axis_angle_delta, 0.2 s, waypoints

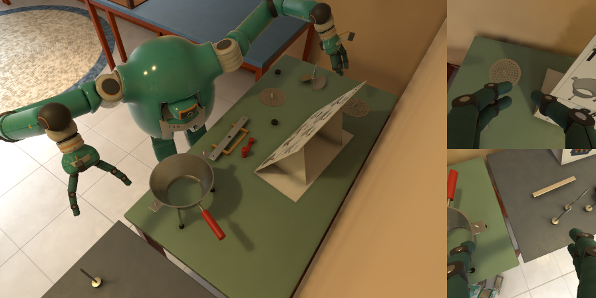R 497 -335 249, 51 11 -85, 21 -98 0, 126, tips 0 -75 146, 12 74 147, -12 74 147. L 298 619 223, 41 36 -84, 66 -75 0, 25, tips 0 22 145, 12 -21 147, -12 -21 147. Base. Camera 1023 -183 967, -58 23 -78, 40 92 -2

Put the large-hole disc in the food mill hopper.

right position: 0.0 0.0 0.0; thumb: 0.0 0.0 0.0; index: 0.0 0.0 0.0; middle: 0.0 0.0 0.0
left position: 0.9 3.4 -4.5; rotation: 0.04 -0.12 0.99 5.5; gripper: 2.5; thumb: 0.0 0.0 0.1; index: 0.0 -0.1 0.0; middle: 0.0 -0.1 0.0
base: 0.0 0.0 0.0
